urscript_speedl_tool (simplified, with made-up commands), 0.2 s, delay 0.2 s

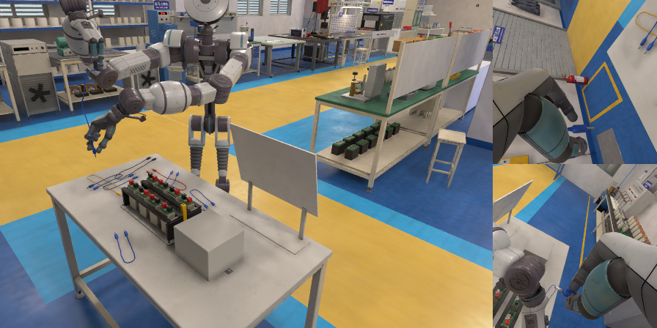R -569 258 1357, 2 100 -3, 62 -3 -78, 0, tips 20 43 154, 24 70 155, 8 55 79. L -613 584 1308, -28 77 -57, 89 -2 -46, 17, tips 21 -31 154, 23 -84 155, 8 -54 93. Base. Camera 920, 1 44 90, 100 -3 0

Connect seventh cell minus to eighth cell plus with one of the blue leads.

right: speedl(in_tool([0.000, 0.000, 0.000, 0.00, 0.00, 0.00]), a=5)
right: rq_move(255)
right: set_thumb([0.000, 0.000, 0.000])
right: set_index([0.000, 0.000, 0.000])
right: set_middle([0.000, 0.000, 0.000])
left: speedl(in_tool([0.000, 0.001, 0.004, 0.00, 0.00, 0.00]), a=5)
left: rq_move(219)
left: set_thumb([0.000, 0.000, 0.000])
left: set_index([0.000, 0.000, 0.000])
left: set_middle([0.000, 0.000, 0.000])
set_base([0.000, 0.000, 0.00])
